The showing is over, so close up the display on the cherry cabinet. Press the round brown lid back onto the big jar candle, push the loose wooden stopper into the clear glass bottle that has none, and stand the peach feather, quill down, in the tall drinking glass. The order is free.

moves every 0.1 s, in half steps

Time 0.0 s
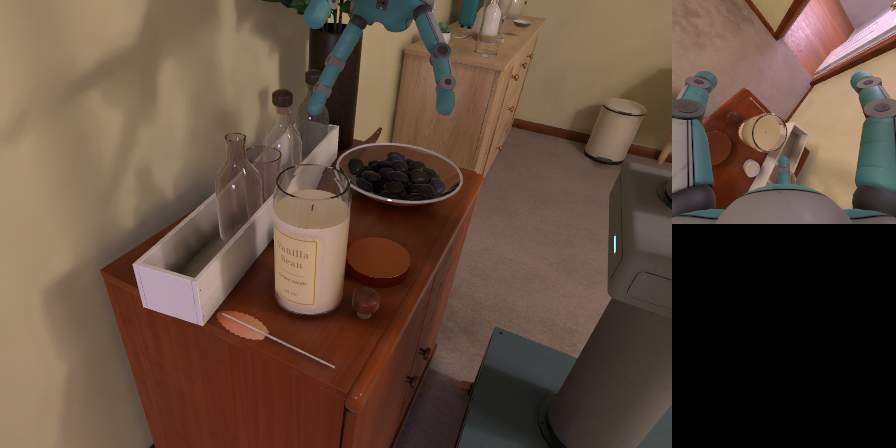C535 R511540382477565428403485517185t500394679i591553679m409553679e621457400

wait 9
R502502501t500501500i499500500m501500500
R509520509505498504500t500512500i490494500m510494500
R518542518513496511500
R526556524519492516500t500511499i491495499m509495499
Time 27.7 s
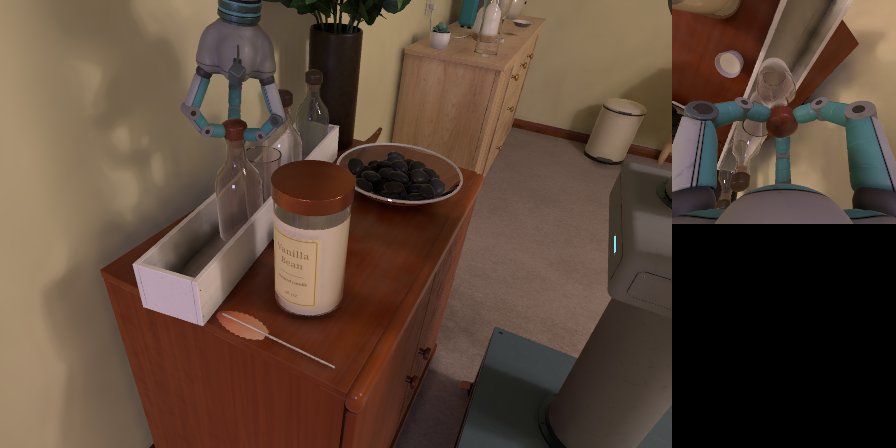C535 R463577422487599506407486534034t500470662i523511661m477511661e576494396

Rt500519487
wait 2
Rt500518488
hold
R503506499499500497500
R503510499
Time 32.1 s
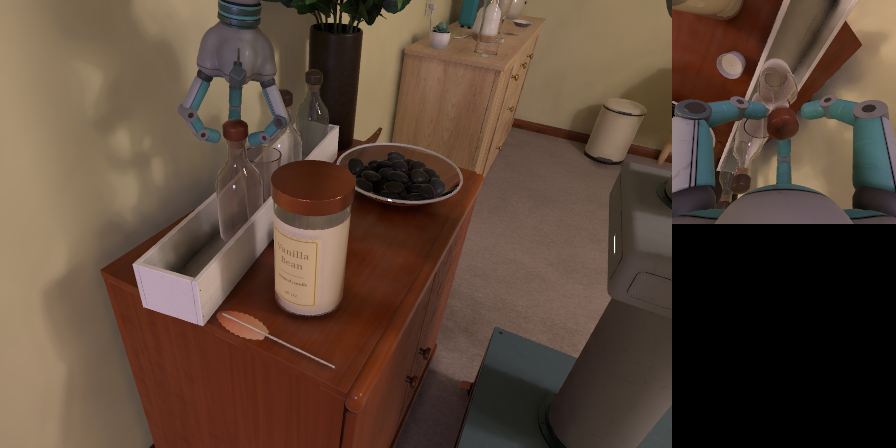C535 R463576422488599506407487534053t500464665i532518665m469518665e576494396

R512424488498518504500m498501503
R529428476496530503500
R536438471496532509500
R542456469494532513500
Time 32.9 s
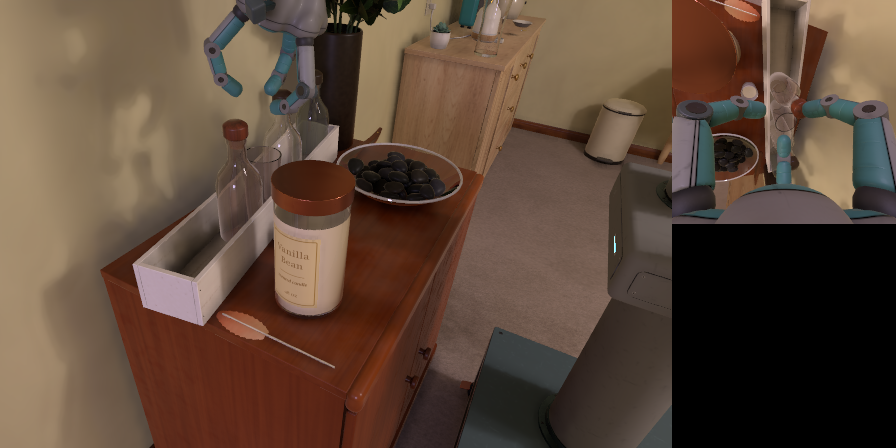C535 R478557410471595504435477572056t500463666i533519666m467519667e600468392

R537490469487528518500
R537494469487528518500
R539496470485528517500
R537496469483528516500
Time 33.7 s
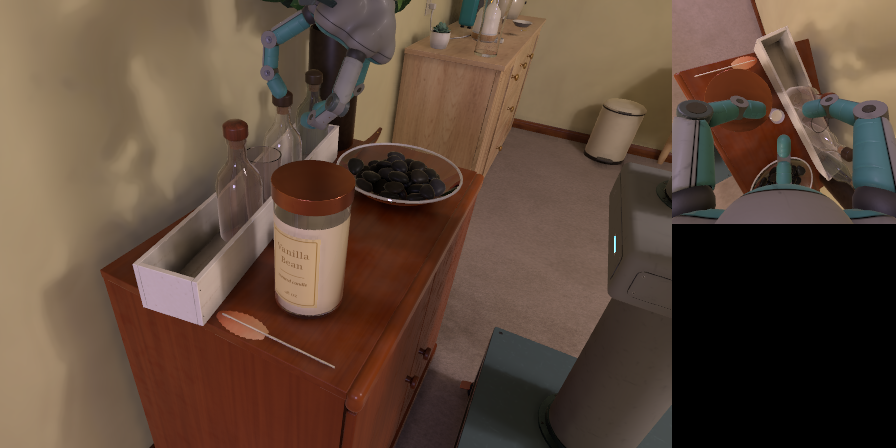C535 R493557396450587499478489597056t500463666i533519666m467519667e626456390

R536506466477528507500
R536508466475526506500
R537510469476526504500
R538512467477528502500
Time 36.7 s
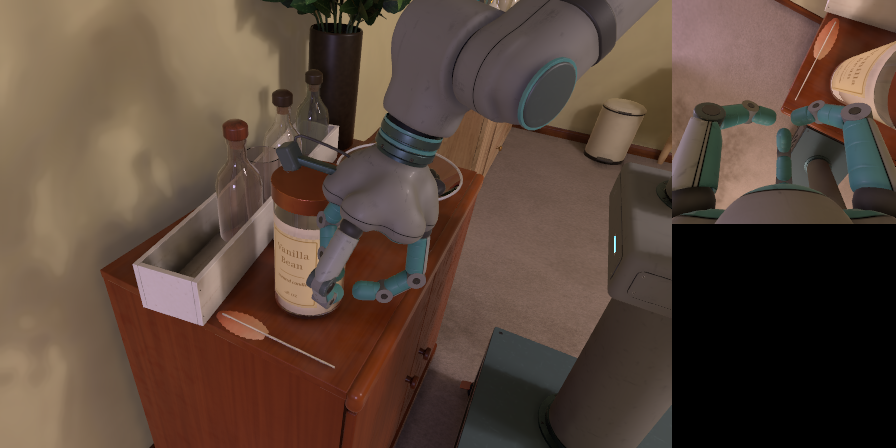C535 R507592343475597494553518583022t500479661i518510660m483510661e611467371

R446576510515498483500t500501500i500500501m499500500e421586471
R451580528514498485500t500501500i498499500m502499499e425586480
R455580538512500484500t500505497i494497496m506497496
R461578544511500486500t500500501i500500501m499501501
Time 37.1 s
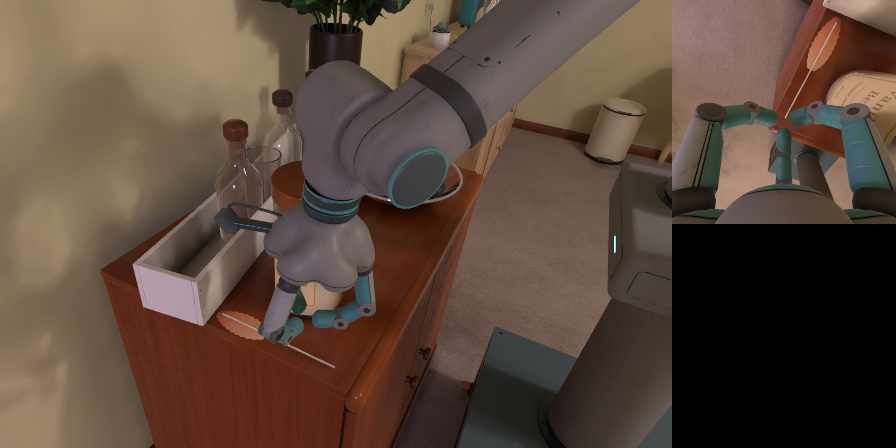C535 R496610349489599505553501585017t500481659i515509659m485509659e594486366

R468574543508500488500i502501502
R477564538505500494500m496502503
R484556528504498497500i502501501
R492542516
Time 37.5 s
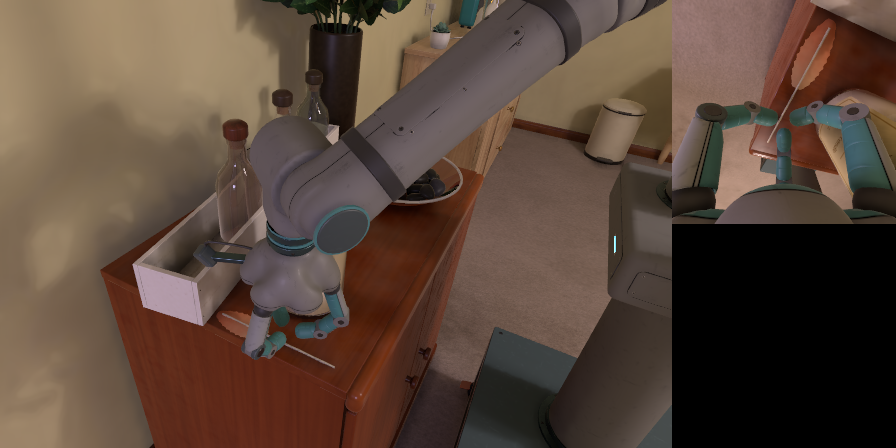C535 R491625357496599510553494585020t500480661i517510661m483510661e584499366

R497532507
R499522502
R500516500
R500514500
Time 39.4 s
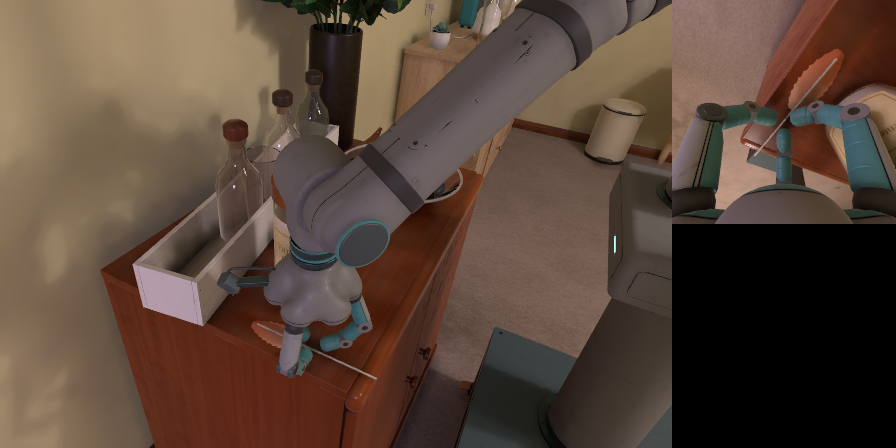C535 R501629355501600506537494593022t500480661i517510661m481511662e586496366

R513512500497492496500
R504512500
R502514501
R500510500
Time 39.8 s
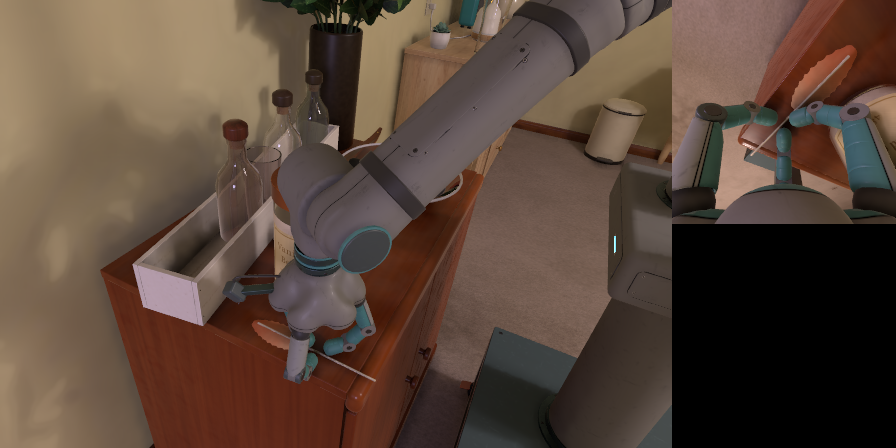C535 R502631354501600505535495594020t500480661i516509659m482510661e586497366

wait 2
Ri503501503
hold
Ri503502504
R502502501i504502505
R501494498
R505490498
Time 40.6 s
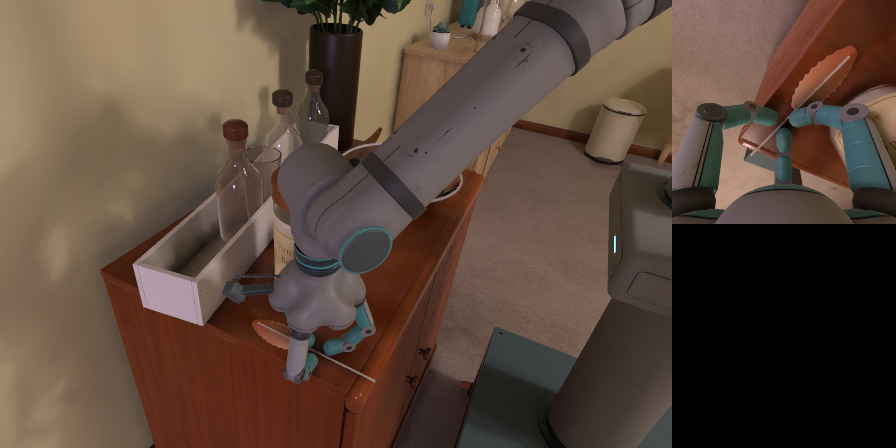C535 R502631354501600505535495594021t500480661i517510661m482510661e586497366

R513492502502496501500i504502503
R516496503504494502500i501500500
Ri499499498
hold
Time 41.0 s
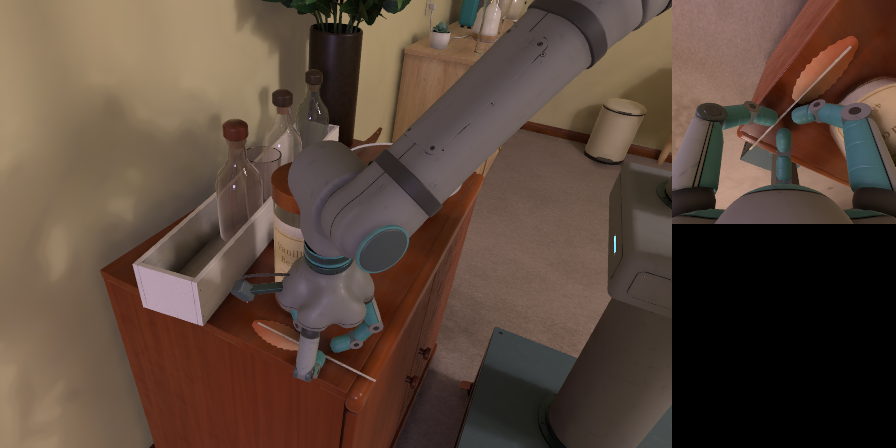C535 R504630355501600506532494594023t500480661i520511663m482510661e588494366

Ri498499498
hold
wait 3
R502504501
R502510501
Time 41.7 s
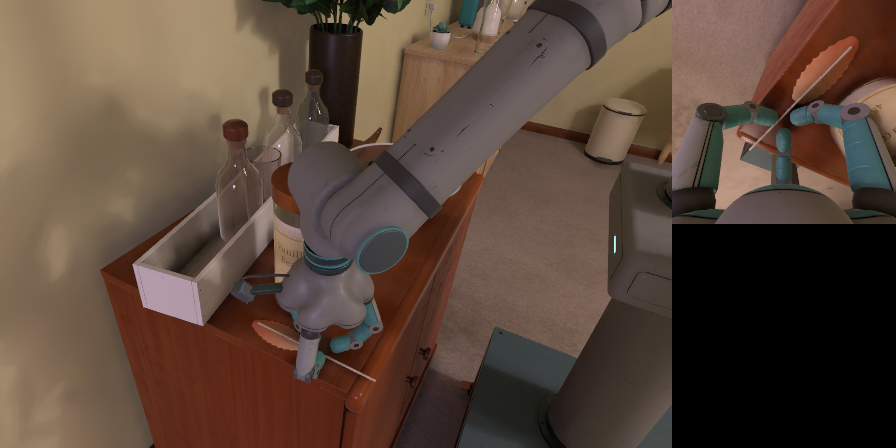C535 R504630355501600506532494594021t500480661i518510661m482510661e588495366

R501514503
R499510502
hold
R502504501
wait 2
R502502501t500504501i495498500m505497500
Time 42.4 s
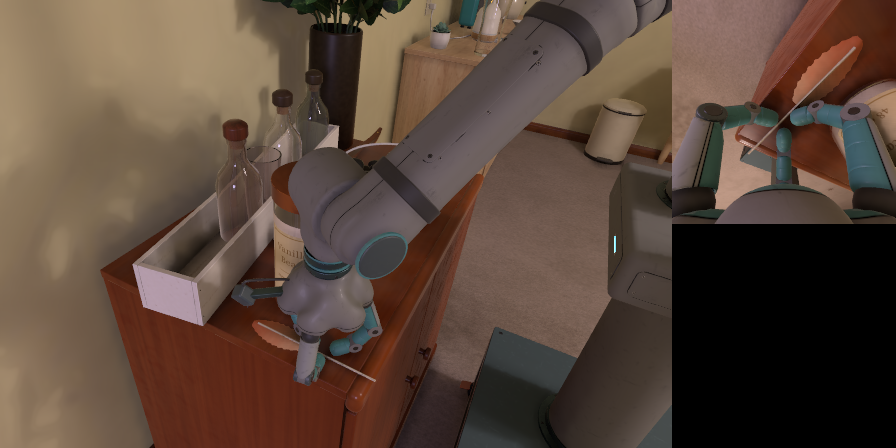C535 R504632355500600506532494594021t500481660i518510661m482510661e587496366

hold
R502500501t500504501i495497500
Rt500504501i495497500m505497500
Rt500504501i495497500m505497500
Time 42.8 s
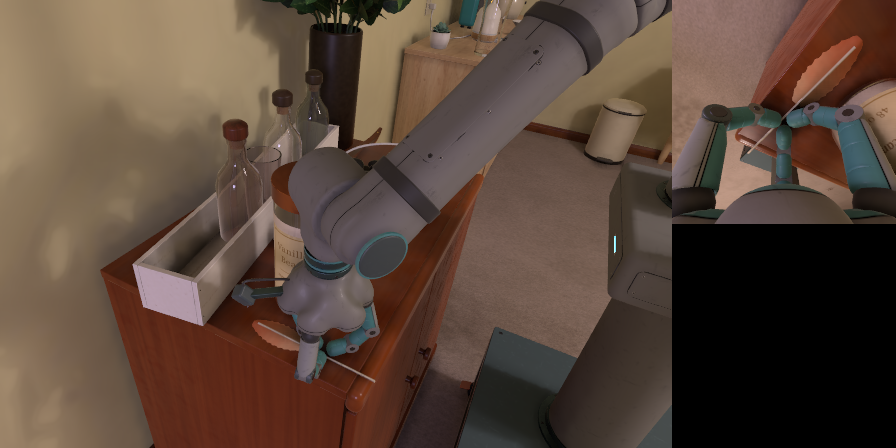C535 R504632355501600506532494594009t500486661i512507661m488507661e587495366

Rt500504501i495497500m505497500
R502500501t500499500i495497499m505497499
R502500501t500501499i499498499m501499499
Rt500503498i497497497m503498497
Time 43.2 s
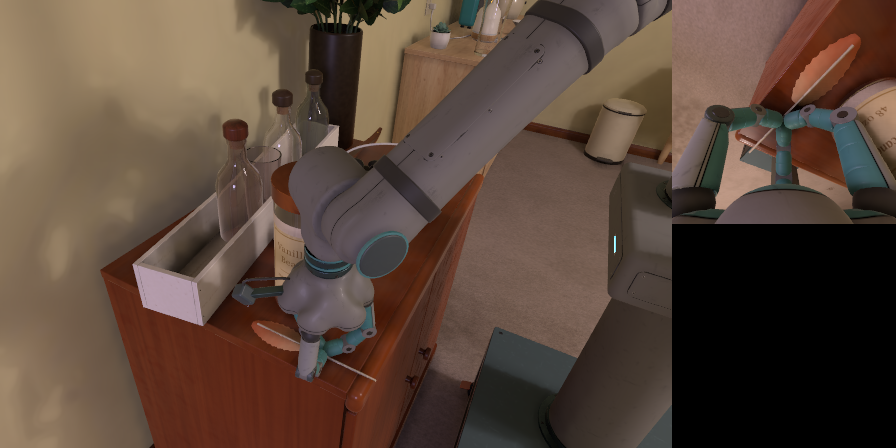C535 R504632355501600506532494594002t500487661i509506662m492504662e587495366

R500498500t500505498i496497496m504498496
Rt500504497
hold
hold
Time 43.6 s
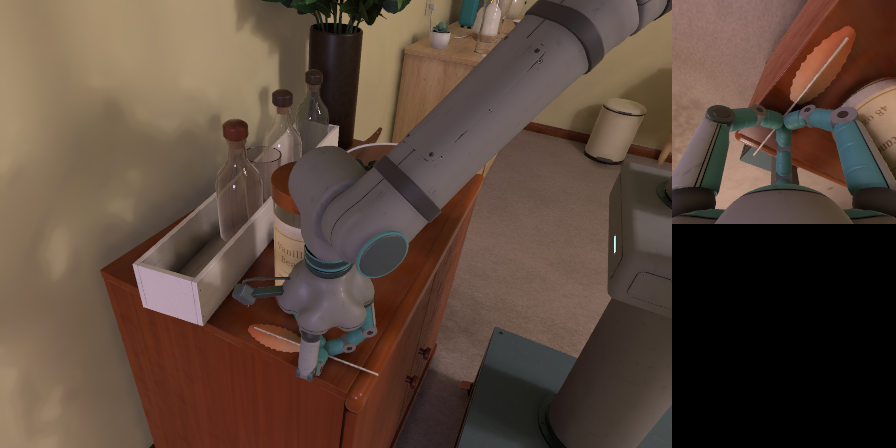C535 R505631355501600506532494594002t500488661i508506661m492505661e587495366

R498480499t500504498i495496496m505497496
R497456496
R494428488498500504500
R493410481496500509500
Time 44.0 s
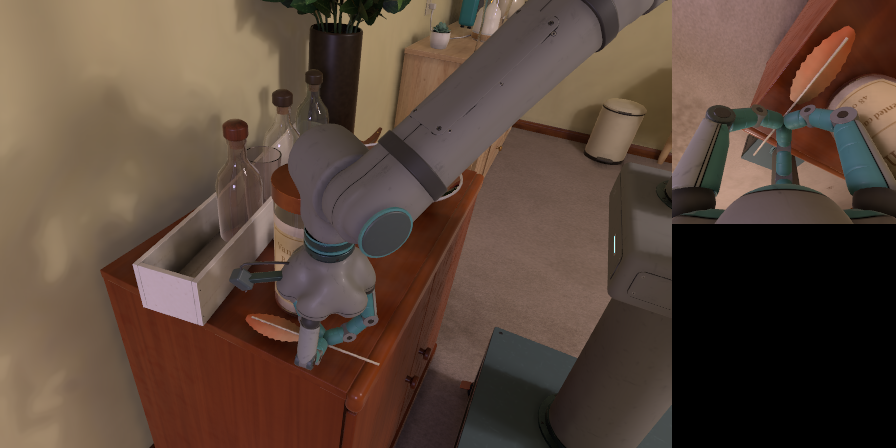C535 R504623354499600506532495594002t500488661i508506662m492505661e590490366

R490398475493500514500
R491394473490500517500
R491392478485502522500
R489392486484502524500
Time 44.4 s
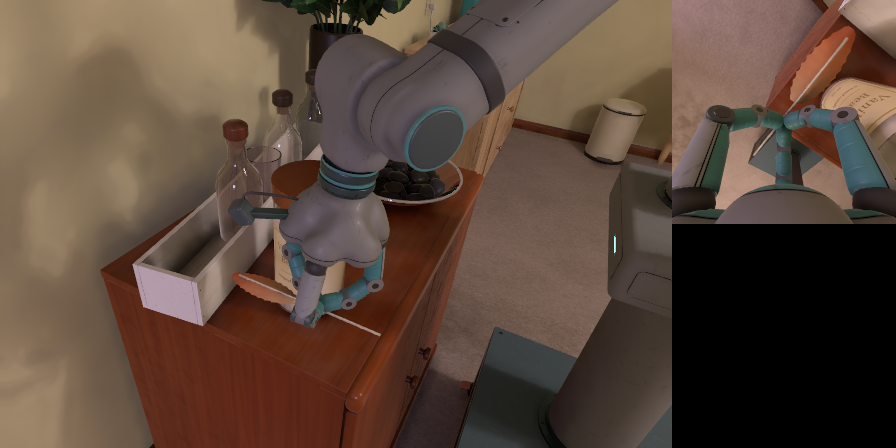C535 R502603349488599499533505594002t500488661i508506662m492505662e602476370

R489394504483502525500
R490394522484502528500
R493402541485504531500
R495410557488504534500
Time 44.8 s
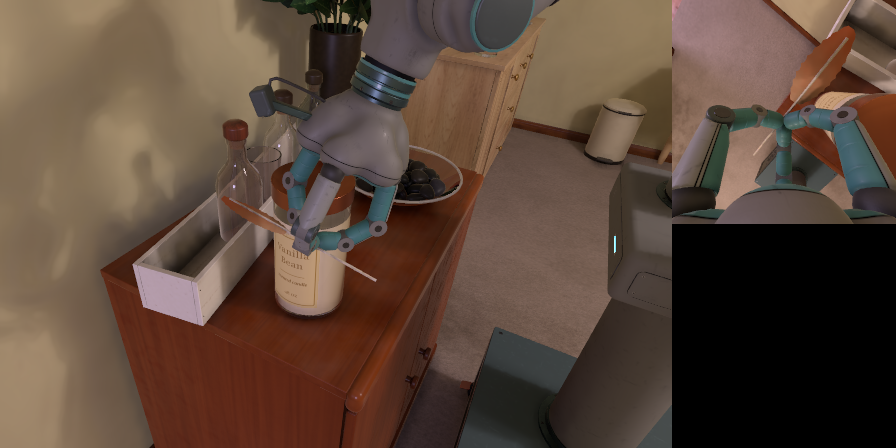C535 R498577352464593487531525592002t500488661i508506662m492505662e618464379

R494424573492504536500
R494436581495506538500
R493448588498506537500
R492454590500506538500
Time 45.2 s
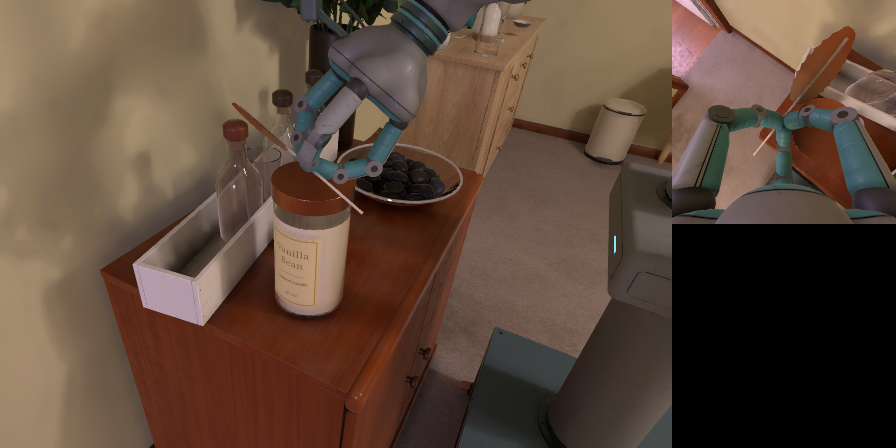C535 R496561369440578484525538589002t500488661i508506662m492505662e634458387

R492466591502508537500
R491472593504510538500
R490478595507510537500
R486482598507510537500e503502508
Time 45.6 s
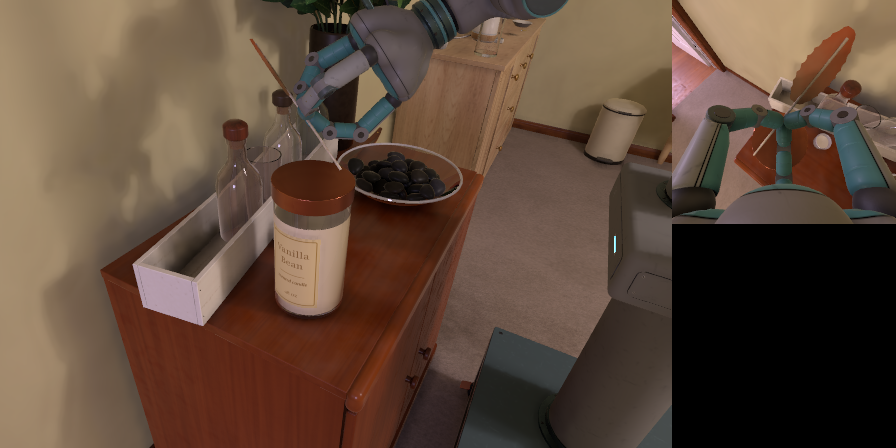C535 R494555386422561488520542588002t500488661i508506662m492505662e642458391

R484488603510512536500
R482494602512512535500
R481496595518516531500
R481502586522518528500
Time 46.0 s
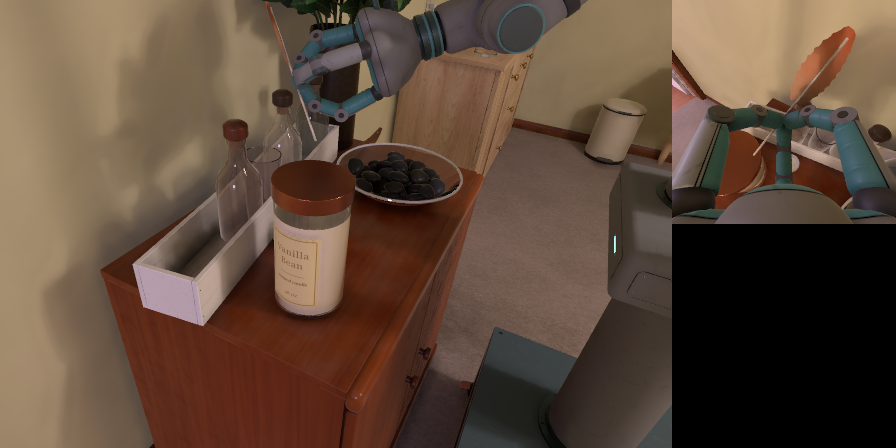C535 R489551408408540499516541590002t500488661i508506662m492505662e637460393

R479506576524520525500
R478510574525522521500
R475516575529524518500
R472522577529522518500
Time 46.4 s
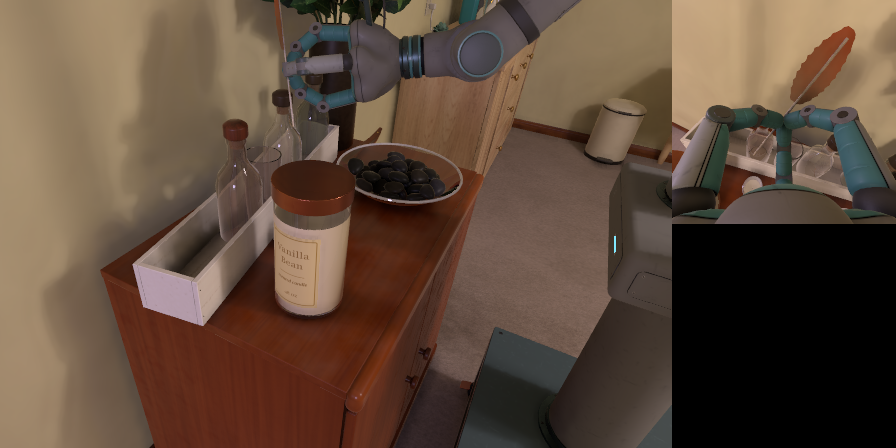C535 R485552426404521518524527593002t500488661i508506662m492505662e626464394

R467534582525520517500
R464546580521518517500
R468556567516514512500
R476562546510508507500
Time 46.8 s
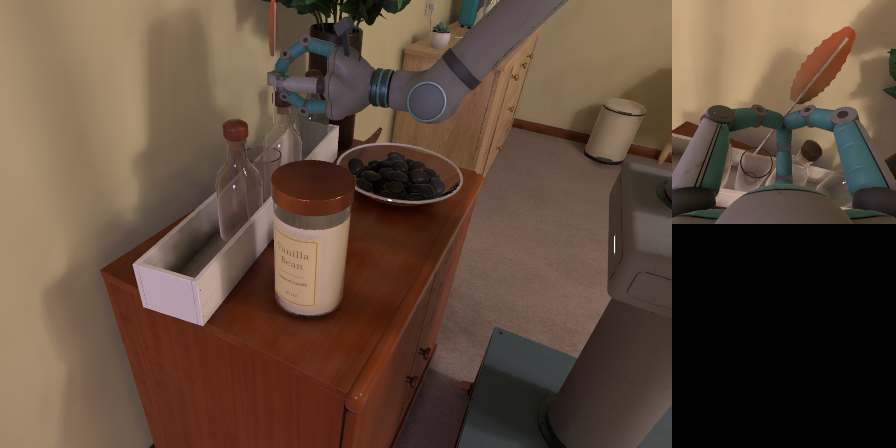C535 R477561445406504535535513593002t500488661i508506662m492505662e608476398

R484554524503504504500
R492544507
R497524501500502500500
hold
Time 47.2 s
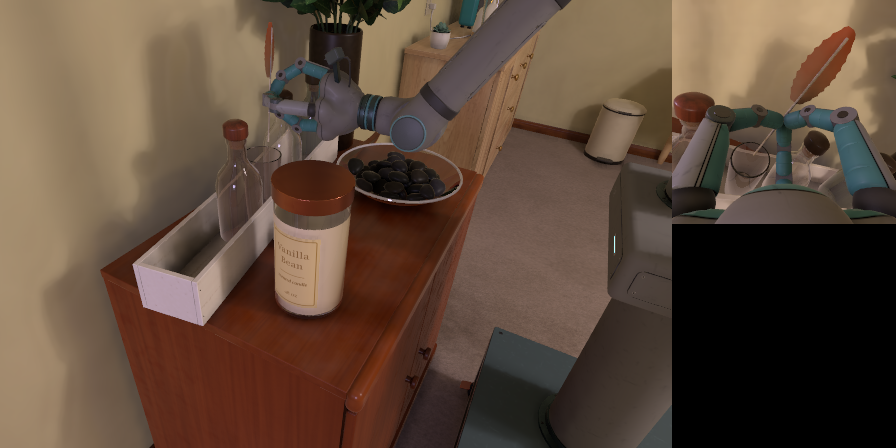C535 R475570449407502537537513592002t500488661i508506662m492505662e601483399

hold
hold
R501518498505500498500
R503538499511500496500
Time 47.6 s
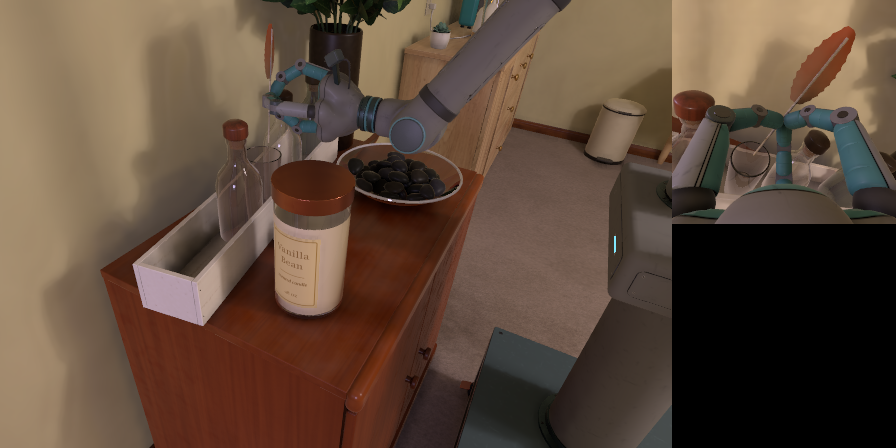C535 R475571448407502537537511592002t500488661i508506662m492505662e600484399

R505550498511500496500
R505548498508500497500
R505548498508500497500
R504544500
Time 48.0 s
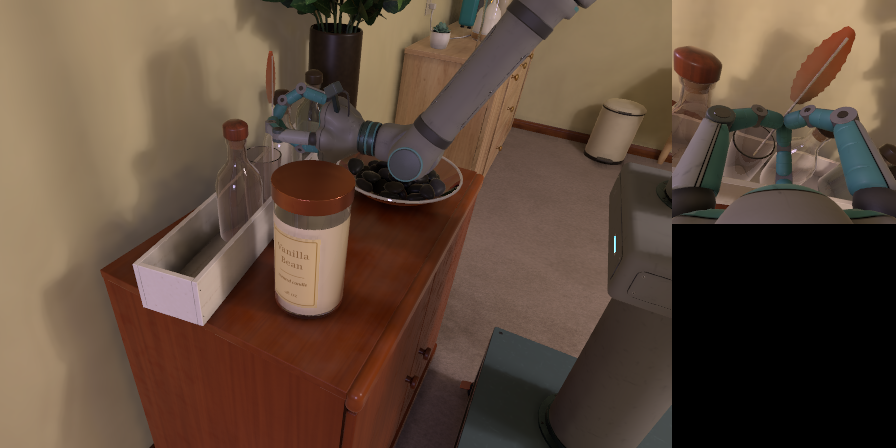C535 R476582448407502537537503593002t500488661i508506662m492505662e595491399

R504536500503500499500
R503524499
R501512498
hold
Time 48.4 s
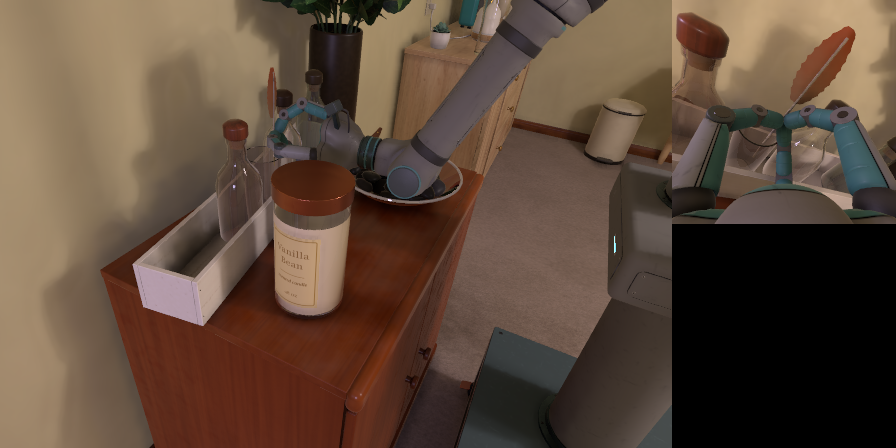C535 R476587448407502537537502593002t500488661i508506662m492505662e592495400

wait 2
Ri496497496m504497496
Rt500500498i500499497m501500497
Rt500497500i504501499m496502499
Rt500496500i505502499m495503499
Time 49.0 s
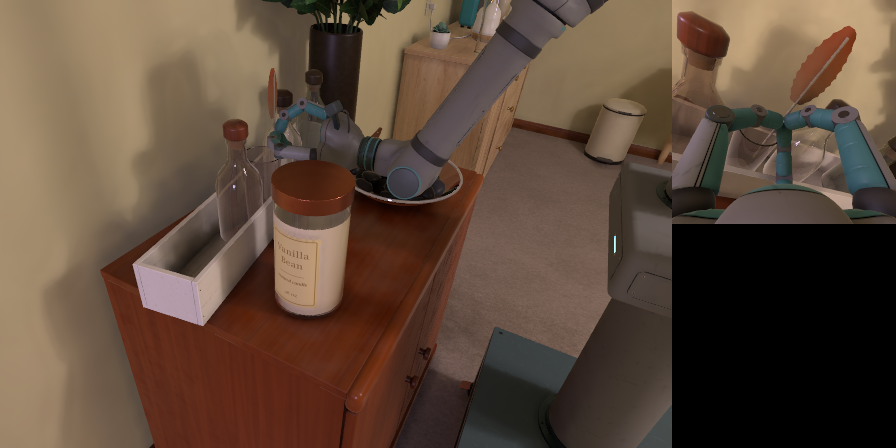C535 R476588448407502537537502593003t500488660i509506660m491506660e592495400

Rt500496501i505502500m495503500
Ri503501501m497502501
hold
hold
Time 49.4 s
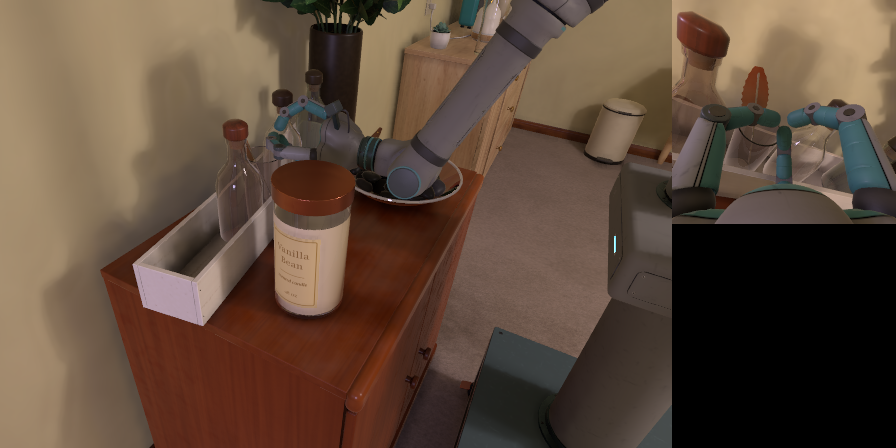C535 R476588448407502537537502593013t500484661i514508661m486508661e592495400

R516482494500498500500t500493500i506504500m494503500
R536462486t500482501i516510502m483509502
R552444480t500480507i520511509m480511509
R560434476497498501500t500485508
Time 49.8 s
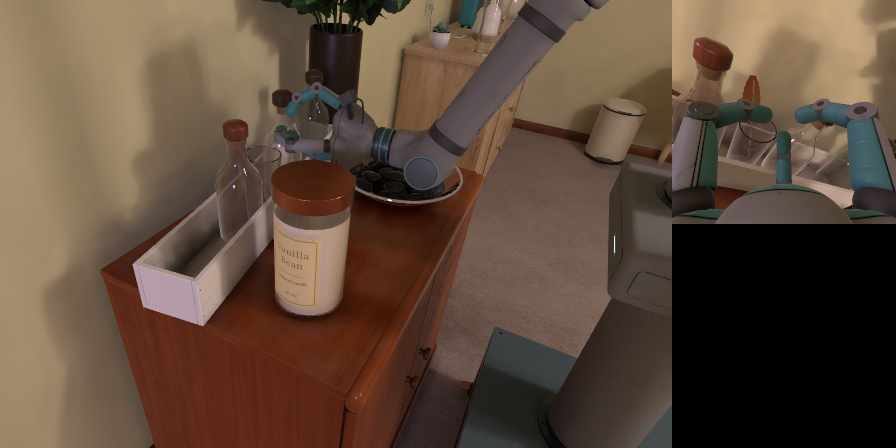C535 R483581445407502536536502593042t500469663i526516664m473515664e599487398

R563430475
R565432476497498501500t500496503
R558440477t500497502
R550448480499498502500t500499500
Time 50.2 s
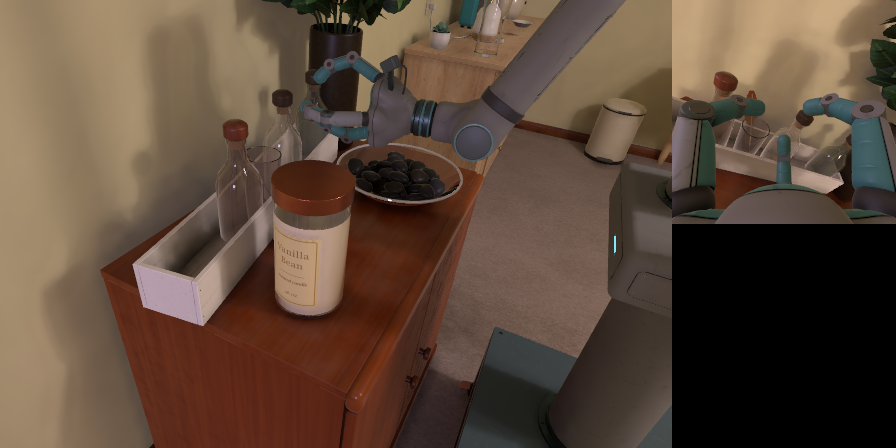C535 R497566440406502535535504594060t500461670i534519670m466520670e615474395

R538460485t500501499
R527472491499500502500
R513486495t500499500
Rt500499501
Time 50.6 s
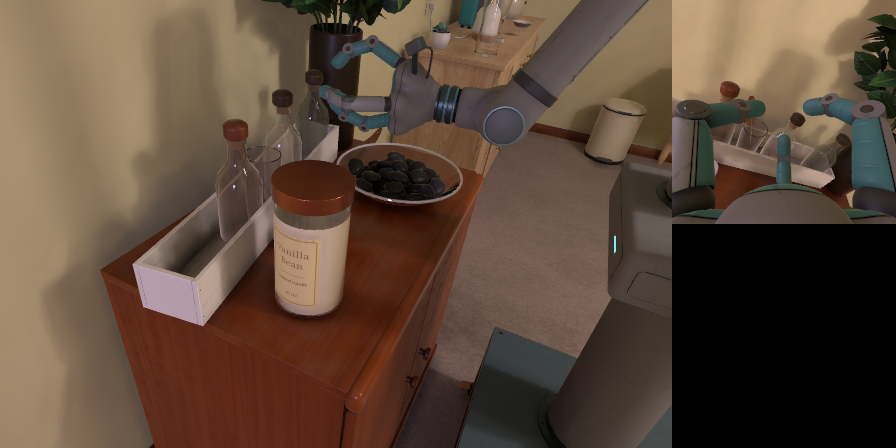C535 R503560437406502534534505594059t500461669i534519670m466520670e623469394

hold
hold
hold
hold
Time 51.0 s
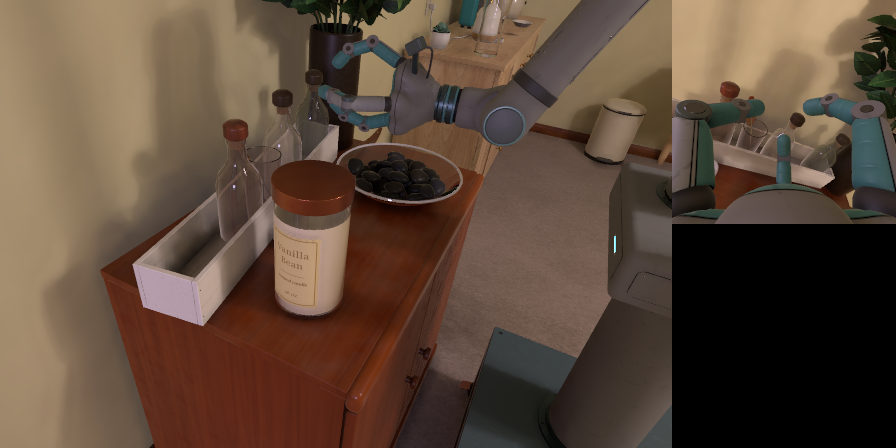C535 R503560437406502534534505594060t500460670i534519670m466520670e623469394

hold
hold
hold
hold
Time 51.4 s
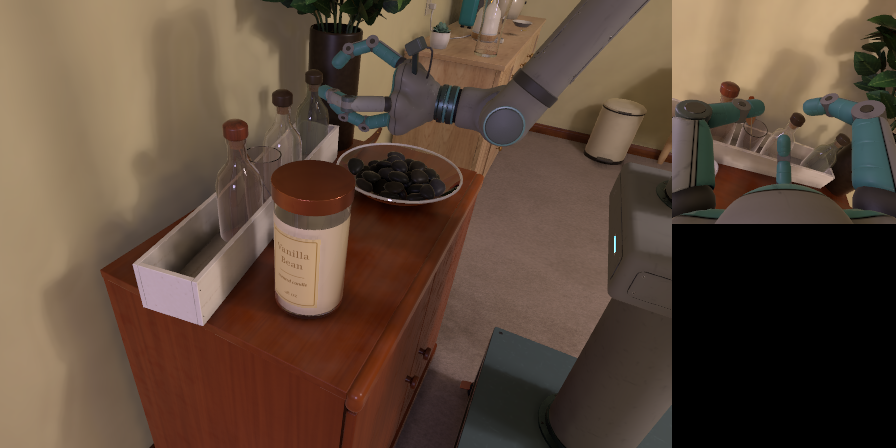C535 R503560437406501534534505594060t500460670i534519670m466520670e623469394

done
